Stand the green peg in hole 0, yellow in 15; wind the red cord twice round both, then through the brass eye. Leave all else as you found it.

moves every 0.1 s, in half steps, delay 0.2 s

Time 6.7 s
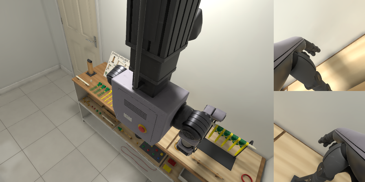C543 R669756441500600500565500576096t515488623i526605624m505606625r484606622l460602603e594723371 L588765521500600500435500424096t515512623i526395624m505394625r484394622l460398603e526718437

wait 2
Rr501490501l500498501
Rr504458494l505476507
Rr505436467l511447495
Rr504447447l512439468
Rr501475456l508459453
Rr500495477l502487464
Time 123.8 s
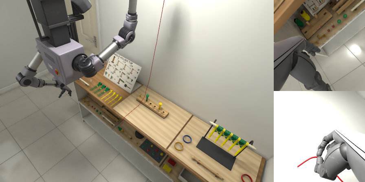C543 R555544544543500590586470459000t516540608i521553609m505544565r488542557l472540552e499634521 L340821552471592474437461433096t515512623i526395624m505394625r484394622l460398603e306719493

R524574468492512506500
R528572461494514506500
R532564456494516504500
R536562453496520505500
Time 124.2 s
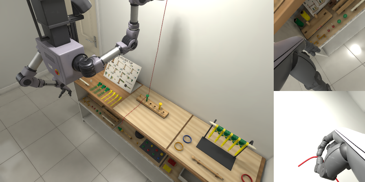C543 R559561538550507586583470454000t516540608i521553609m505544565r488542557l472540552e504647520 L340821552471592474437461433096t515512623i526395624m505394625r484394622l460398603e306719493

R538558452496520505500
R539558450498520506500
R541558451497520508500
R540556453497520508500
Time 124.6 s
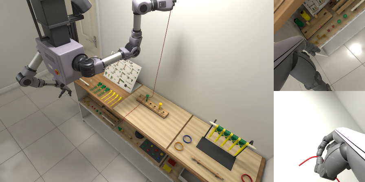C543 R567574528561511578577471444000t516540608i521553609m505544565r488542557l472540552e510658515 L340821552471592474437461433096t515512623i526395624m505394625r484394622l460398603e306719494

R543558456497522508500
R547560457497522508500
R549558462499520508500
R552558461499520508500
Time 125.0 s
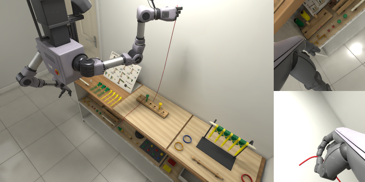C543 R576586518571516568570474433000t516540608i521553609m505544565r488542557l472540552e514667507 L340821552471592474437461433096t515512623i526395624m505394625r484394622l460398603e306719493

R550556460499520508500
R549556458499520508500
R544554452499522508500
R538552447500524506500
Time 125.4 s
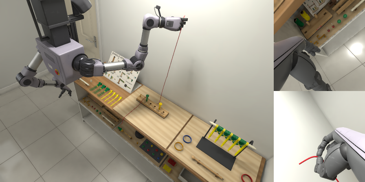C543 R587598509579520558561477424000t516540608i521553609m505544565r488542557l472540552e517675499 L340821552471592474437461433096t515512623i526395624m505394625r484394622l460398603e306719493

R525552441499528504500
R509552438497530503500
R487554440495530502500
R468554446496530501500
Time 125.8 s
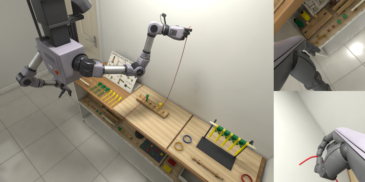C543 R594609497587524543547479415000t516540608i521553609m505544565r488542557l472540552e519683489 L340821552471592474437461433096t515512623i526395624m505394625r484394622l460398603e306719493

R453554460494526498500
R440554472495524496500
R435554492497514497500
R435554511497506497500
